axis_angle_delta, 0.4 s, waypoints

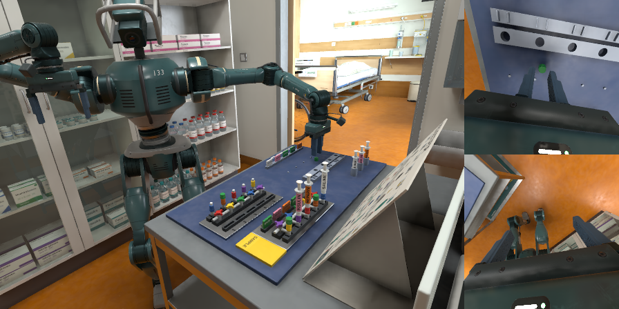R 361 -208 312, 0 0 -100, 0 -100 0, 110. L 296 619 51, -1 0 -100, 48 -88 0, 25. Base. Camera 1207 87 465, -91 19 -37, 23 97 -7

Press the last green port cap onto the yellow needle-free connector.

right position: 0.0 0.0 0.0
left position: 0.1 0.0 -1.3
base: 0.0 0.0 0.0
